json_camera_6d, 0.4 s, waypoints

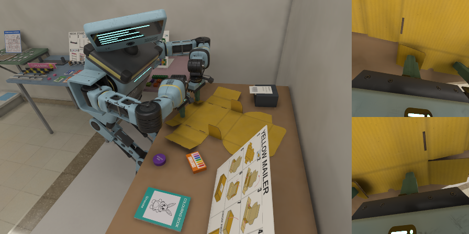R 37 -11 1148, 12 78 62, -60 55 -58, 0. L 127 -107 1221, 12 78 62, -62 54 -57, 0. Base. Camera 720, -12 -78 -62
{"right": {"position": [0.037, -0.011, 1.148], "rotation": [0.788, 0.303, -0.535, -0.604, 0.549, -0.578], "gripper": 0.000}, "left": {"position": [0.127, -0.107, 1.221], "rotation": [0.776, 0.316, -0.546, -0.620, 0.541, -0.568], "gripper": 0.000}, "base": [0.000, 0.000, 0.000]}

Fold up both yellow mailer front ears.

{"right": {"position": [-0.003, -0.031, 1.077], "rotation": [0.782, 0.308, -0.542, -0.611, 0.547, -0.572], "gripper": 0.000}, "left": {"position": [0.126, -0.087, 1.232], "rotation": [0.776, 0.316, -0.546, -0.620, 0.539, -0.570], "gripper": 0.000}, "base": [0.000, 0.000, 0.000]}
